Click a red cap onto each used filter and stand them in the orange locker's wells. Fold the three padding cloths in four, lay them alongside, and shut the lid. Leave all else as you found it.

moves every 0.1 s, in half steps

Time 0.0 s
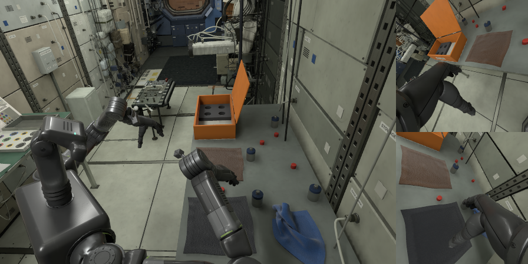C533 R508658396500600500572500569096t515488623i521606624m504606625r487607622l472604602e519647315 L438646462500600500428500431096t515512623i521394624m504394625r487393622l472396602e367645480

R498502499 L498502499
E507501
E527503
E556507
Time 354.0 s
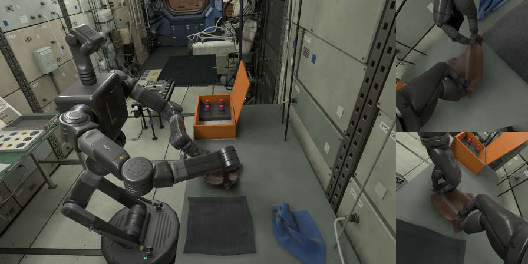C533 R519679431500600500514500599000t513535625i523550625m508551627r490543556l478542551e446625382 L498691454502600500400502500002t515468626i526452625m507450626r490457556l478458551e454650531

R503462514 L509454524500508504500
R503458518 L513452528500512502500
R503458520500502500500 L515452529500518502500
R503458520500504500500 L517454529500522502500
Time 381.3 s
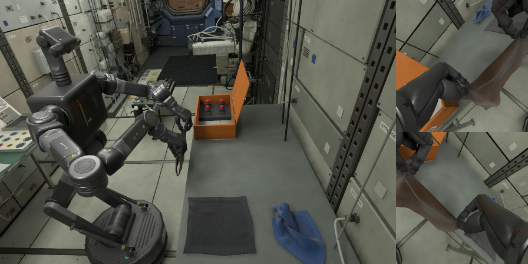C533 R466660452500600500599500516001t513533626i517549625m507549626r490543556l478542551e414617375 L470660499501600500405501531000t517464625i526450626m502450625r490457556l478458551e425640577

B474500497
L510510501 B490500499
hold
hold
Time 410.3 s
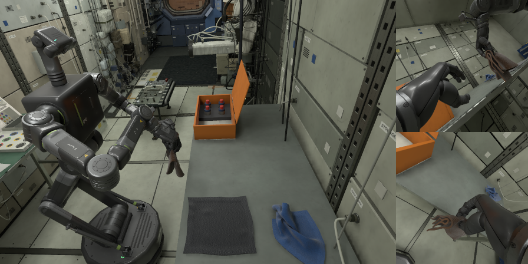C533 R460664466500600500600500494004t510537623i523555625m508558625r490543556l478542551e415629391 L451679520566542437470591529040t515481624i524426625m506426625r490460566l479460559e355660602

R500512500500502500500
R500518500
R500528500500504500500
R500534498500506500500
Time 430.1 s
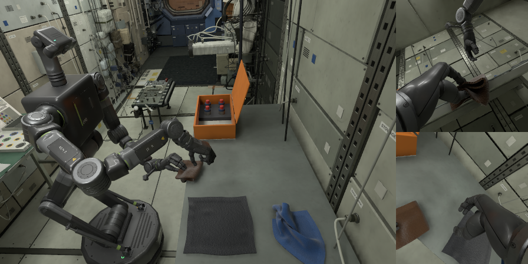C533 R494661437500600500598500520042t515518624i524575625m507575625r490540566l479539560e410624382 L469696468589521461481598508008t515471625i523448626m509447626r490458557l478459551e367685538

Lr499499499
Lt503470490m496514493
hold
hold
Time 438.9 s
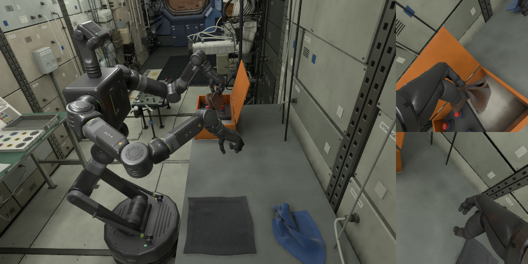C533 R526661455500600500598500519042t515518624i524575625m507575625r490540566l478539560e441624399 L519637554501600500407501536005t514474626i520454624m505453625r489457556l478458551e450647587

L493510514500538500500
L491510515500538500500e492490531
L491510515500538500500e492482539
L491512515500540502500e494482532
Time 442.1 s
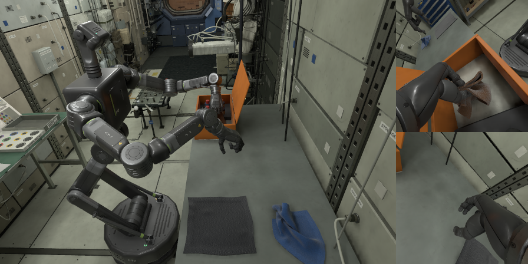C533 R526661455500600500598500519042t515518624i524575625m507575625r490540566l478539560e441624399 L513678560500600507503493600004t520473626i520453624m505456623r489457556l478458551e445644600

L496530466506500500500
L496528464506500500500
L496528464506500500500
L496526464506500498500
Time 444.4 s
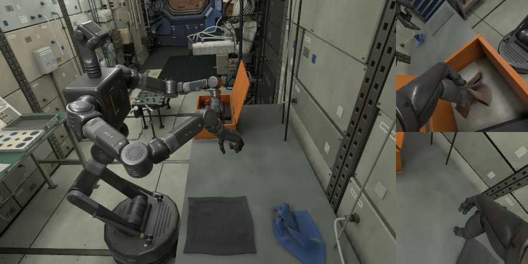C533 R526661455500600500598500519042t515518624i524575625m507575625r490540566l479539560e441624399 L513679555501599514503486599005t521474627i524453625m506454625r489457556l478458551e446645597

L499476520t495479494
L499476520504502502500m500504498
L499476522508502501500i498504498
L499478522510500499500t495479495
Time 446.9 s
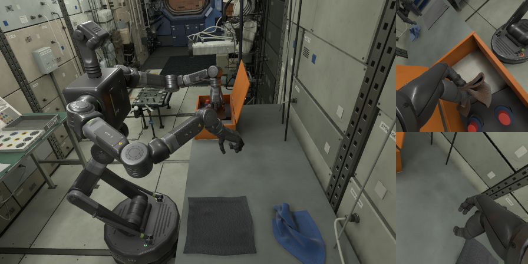C533 R526661455500600500598500519042t515518624i524575625m507575625r490540566l478539560e441624399 L513668568501596528503472596006t520475627i523454624m506454625r489457556l478458551e448637602

L498512494518500501500
L498516494522500501500
L498518494522500499500
L497520492524502498500
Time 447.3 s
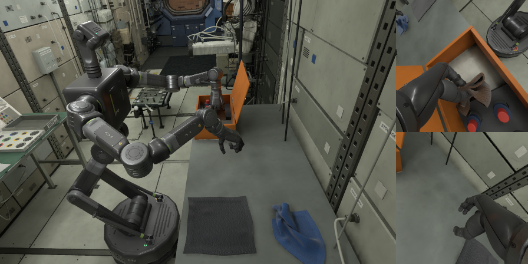C533 R526661455500600500598500519042t515518624i524575625m507575625r490540566l478539560e441624399 L513671568501592540503460592006t520475627i523454624m506454625r489457556l478458551e449637600

L497520492524502498500
L497520490524500498500
L497522488524500498500
L497522486524500498500
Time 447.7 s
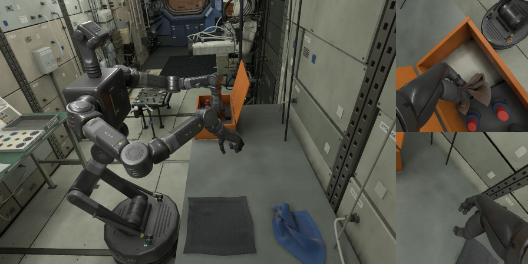C533 R526661455500600500598500519042t515518624i524575625m507575625r490540566l478539560e441624399 L513675567502584554503446584006t520475627i523454624m506454625r489457556l478458551e451637596

L497524484524500500500
L495524482524500500500
L495526482522500499500
L497526482522500499500
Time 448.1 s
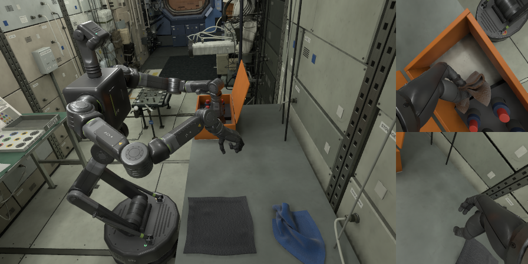C533 R526661455500600500598500519042t515518624i524575625m507575625r490540566l478539560e441624399 L513679565502574567503433574006t520475627i523454624m506454625r489457556l478458551e453638592

L497526482520500499500
L497524482520500499500
L497522484518500499500
L497518486514500499500
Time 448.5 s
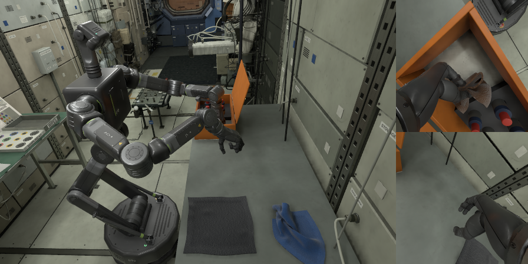C533 R526661455500600500598500519042t515518624i524575625m507575625r490540566l478539560e441624399 L513683562502565576502424565005t519475627i523454624m506454625r489457556l478458551e455639586

L497512490510502499500
L498506494
L498502496502500500500
hold
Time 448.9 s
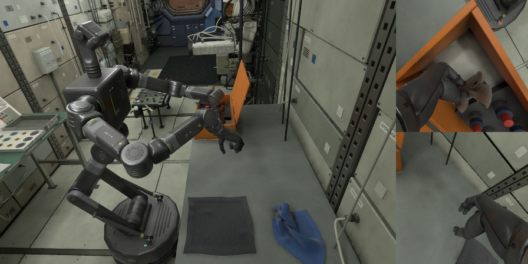C533 R526661455500600500598500519042t515518624i524575625m507575625r490540566l478539560e441624399 L513685561502561579502421561005t519475627i523454624m506454625r489457556l478458551e455640584

L498500498
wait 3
L498502498t497481495i500501500m500501499
L498504498t496489497i502491502m501490501r500500502l501501503
L498506496t496499498i502481503m501480501r501502507l501502507
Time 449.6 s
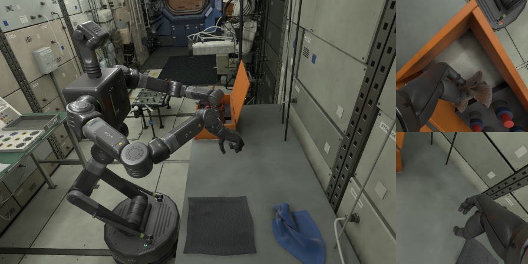C533 R526661455500600500598500519042t515518624i524575625m507575625r490540566l478539560e441624399 L513685561502561579502421561009t518472626i524449626m506448626r490458557l478459553e455640584

L498506496t496504498i501480500m500478500r501502509l501502505
L498506496t497507498i499481498m500482499
L498506496t499505499i499489498m500492500r500501503l500500502
L498506496i499496500m500498500r500500502
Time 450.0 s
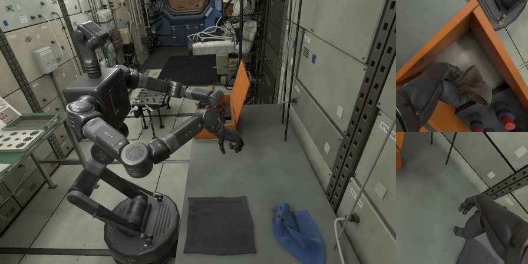C533 R526661455500600500598500519042t515518624i524575625m507575625r490540566l478539560e441624399 L513686560502561579502421561034t515477624i524428625m506428625r490460565l479460558e455640584

L498506496l500500502
hold
L498504496
hold
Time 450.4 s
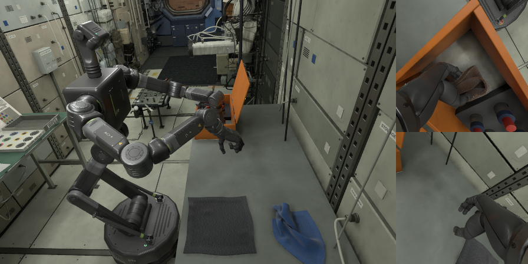C533 R526661455500600500598500519042t515518624i524575625m507575625r490540566l479539560e441624399 L513687560502561579502421561034t515478624i523429626m506429625r491460567l479460559e455640583

hold
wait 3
L498498498498500500500
L498498496494500500500
L498496494488500501500
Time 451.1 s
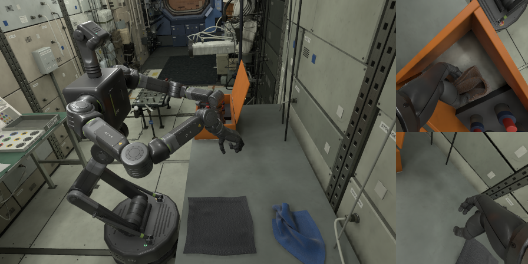C533 R526661455500600500598500519042t515518624i524575625m507575625r490540566l479539560e441624399 L513687560502563577502423563034t515478624i523429626m506428625r491460567l479460559e455640584

L497496490484500499500
L497496490480500499500
L497496490478500501500
L499494490478500501500
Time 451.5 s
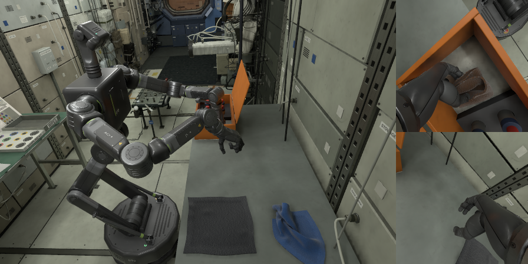C533 R526661455500600500598500519042t515518624i524575625m507575625r490540566l478539560e441624399 L513686558502573568503432573034t515478624i523429626m506429625r491460567l479460559e454641586

L497494490478500499500
L497494490478498499500
L497494492478498501500
L497494492478500501500
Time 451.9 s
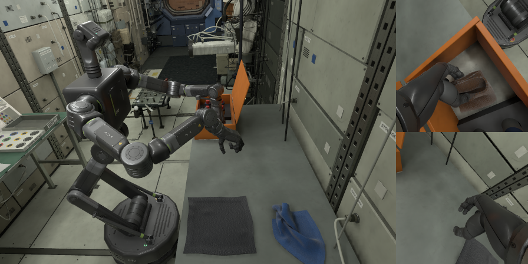C533 R526661455500600500598500519042t515518624i524575625m507575625r490540566l478539560e441624399 L513685556501583556502444583034t515478624i523429626m506428625r491460567l479460559e452642589

L497494492478500501500
L497492490478500499500
L497490490478500499500
L497486490478500499500
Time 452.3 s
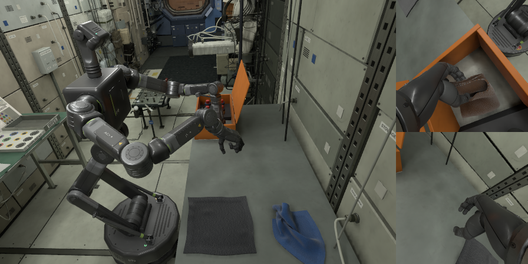C533 R526661455500600500598500519042t515518624i524575625m507575625r490540566l478539560e441624399 L512684553501591542502458590034t515478624i523429626m506428625r491460567l479460559e450643591

L497480488476500502500
L497476488478500501500
L497470488478500501500e499490512
L497466490482500501500
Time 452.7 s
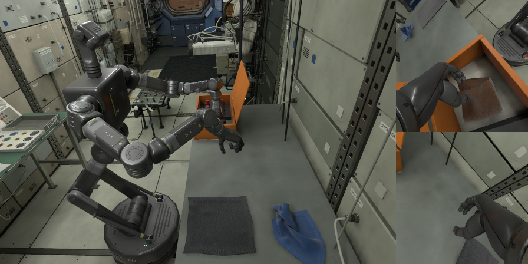C533 R526661455500600500598500519042t515518624i524575625m507575625r490540566l478539560e441624399 L512678551501596528503472596034t515478624i523429626m506429625r491460567l479460559e449643593

L498462494486500501500
L498462496490500501500
L498460496492500499500
L498462496492500499500
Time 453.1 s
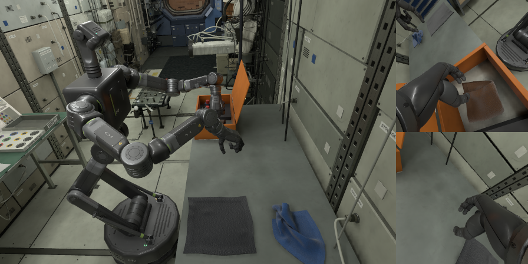C533 R526661455500600500598500519042t515518624i524575625m507575625r490540566l479539560e441624399 L512671550501598521503479598034t515478624i523429626m506429625r491460567l479460559e450641595

L498468496492500501500
L498476496
L498484496496500500500
L498490498
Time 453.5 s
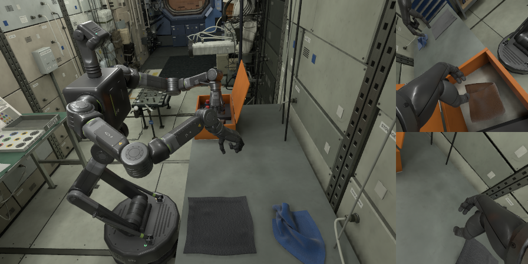C533 R526661455500600500598500519042t515518624i524575625m507575625r490540566l479539560e441624399 L512666549501598517503483598034t515478624i523429626m506429625r491460567l479460559e451640595

hold
hold
L498500498
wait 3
R496500500t500496500i500504500m500504500 L498488494500494500500t500506500i500494500m500494500
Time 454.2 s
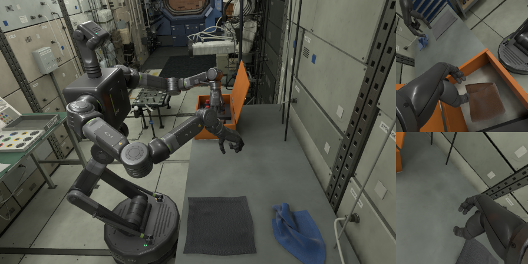C533 R526661455500600500598500519042t515518624i524575625m507575625r490540566l478539560e441624399 L512666550500599517503483598034t515478624i523429626m506428625r491460567l479460559e450639595

R494500502 L497474490498488500500t500508500i500492500m500492500
R490500507 L499458478496482500500
R489500511 L500454470496478500500
R487500513 L500466468496474498500
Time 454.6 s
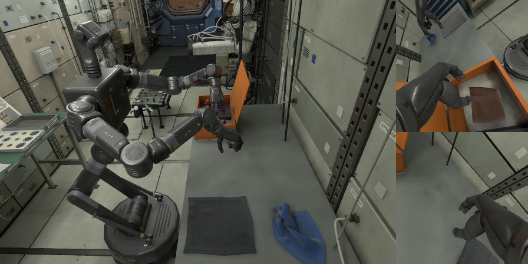C533 R524661457500600500598500519049t515515624i524579625m507579625r490540566l479539560e441624399 L512658545498599515490485598049t515485624i523421626m506421625r491460567l479460559e452638594

R485498513 L500484470496468496500
R485498515 L500496476496464496500
R485498515 L501500480496464496500
R485500515 L501502480496464496500
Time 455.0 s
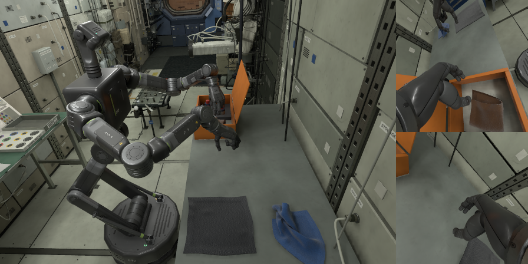C533 R522660460500600500598500519049t515515624i524579625m507579625r490540566l479539560e442624400 L513656541497599511466488593050t515486624i523421626m506421625r491460567l479460559e451640594

R485500513500502500500 L501502478496464496500
R485500513 L502502474496462496500
R485500513 L502502470498462496500
R485498515 L502504468498464496500
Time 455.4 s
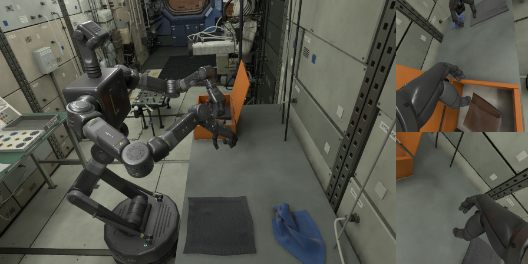C533 R519660463500600500598500518049t515515624i524579625m507579625r490540566l479539560e442625400 L514657536497600508444491582050t515486624i523421626m506421625r491460567l479460559e449643594

R485498515 L502504470498464496500
R485498513 L502504470496464496500
R485500513 L502504470496464496500
R485500513 L500504468496464496500
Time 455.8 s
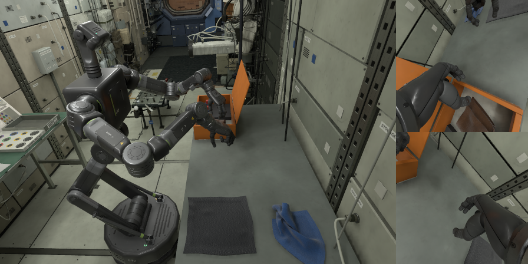C533 R517659466500600500598500518049t515515624i524579625m507579625r490540566l478539560e442625401 L515657530497600505425495566050t515486624i523421626m506421625r491460567l479460559e449646591

R485500515 L502504470498462496500
R485498515 L502504470498464496500
R485498515 L502504470498464496500
R487498513 L500504472498466496500
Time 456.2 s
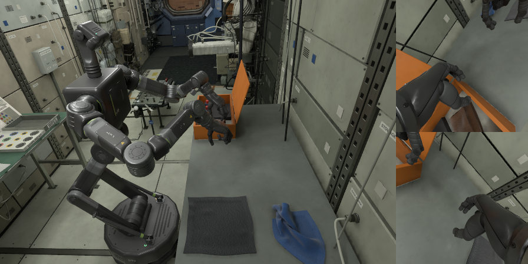C533 R514659469500600500598500518049t515515624i524579625m507579625r490540566l478539560e443625402 L515658524498600502411498545050t515486624i523421626m506421625r491460567l479460559e449648586

R487498511 L500502474498468496500
R491500509 L501502480498476498500
R492500507 L499502484498484498500
L499502490500492498500
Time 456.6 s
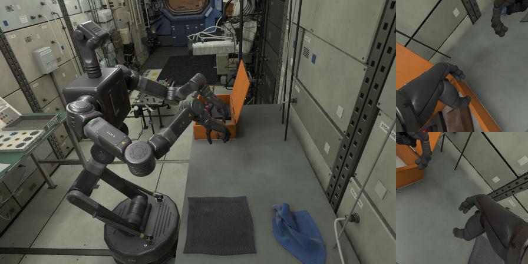C533 R513658471500600500598500518049t515515624i524579625m507579625r490540566l479539560e443625402 L516658521500600500405500531050t515486624i523421626m506421625r491460567l479460559e450650582

L498502496
L498502498500498500500
hold
L498500498500500500500
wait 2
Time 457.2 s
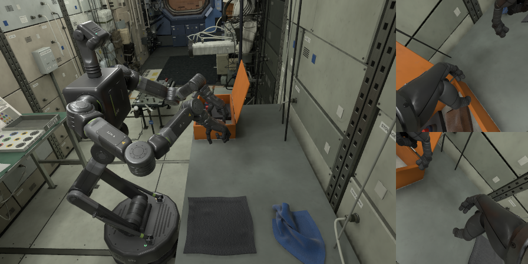C533 R513658471500600500598500518049t515515624i524579625m507579625r490540566l478539560e443625402 L516658521500600500405500530050t515486624i523421626m506421625r491460567l479460559e450650581

R498502494
hold
R496502494
hold
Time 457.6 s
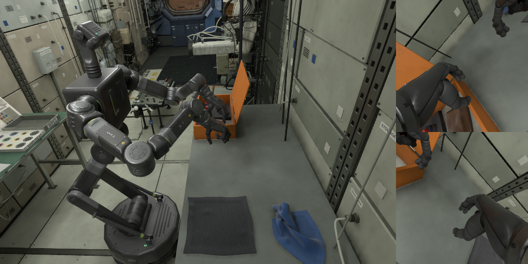C533 R513658470500600500598500518049t515515624i524579625m507579625r490540566l478539560e443625402 L516658521500600500405500530050t515486624i523421626m506421625r491460567l479460559e450650581

hold
hold
B500499500
B498494500
B496485500
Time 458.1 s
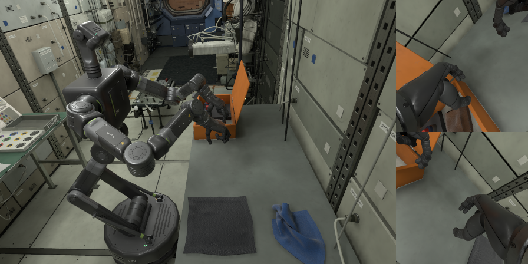C533 R512658470500600500598500518049t515515624i524579625m507579625r490540566l479539560e442625401 L516659520500600500405500530050t515486624i523421626m506421625r491460567l479460559e450650580

L496500496 B493476500
B491468500
B489460500
B487453499
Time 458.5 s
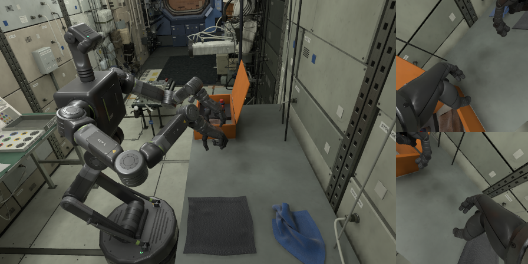C533 R508658457500600500598500518049t515515624i524579625m507579625r490540566l479539560e438625388 L511658507500600500405500530050t515486624i523421626m506421625r491460567l479460559e445650568

B486448499
B485444500
B483439500
B482437499
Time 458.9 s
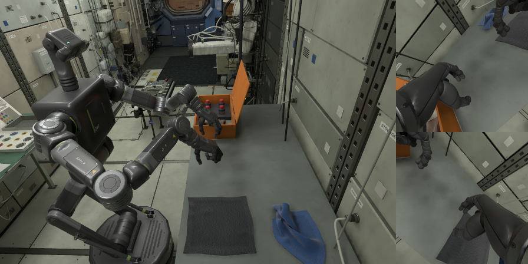C533 R500658433500600500598500518049t515515624i524579625m507579625r490540566l479539560e430625365 L503658483500600500405500530050t515486624i523421626m506421625r491460567l479460559e437650544

B482435499
B482434500
B482436500
B482437499
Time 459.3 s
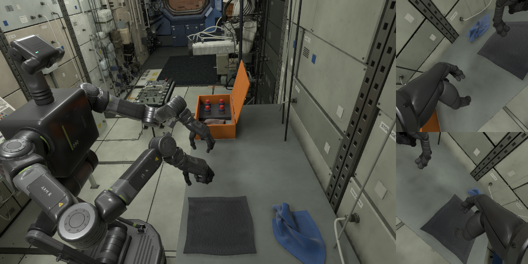C533 R489658404500600501598500518049t515515624i524579625m507579625r490540566l479539560e420625337 L493658454500600501405500530050t515486624i523421626m506421625r491460567l479460559e428650517

B483440499
B485445500
B486450500
R500502496500502500500 B488457500
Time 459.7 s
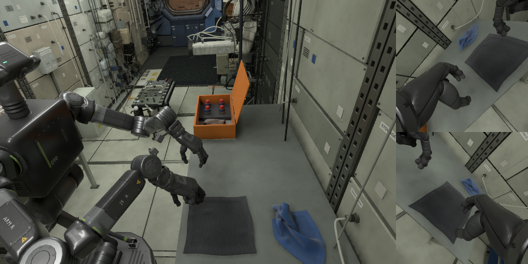C533 R481658381500600500598500518049t515515624i524579625m507579625r490540566l479539560e411625313 L485658431500600500405500531050t515486624i523421626m506421625r491460567l479460559e419650493

B490464500
B492472500
R499500508 B494480499
B497489500
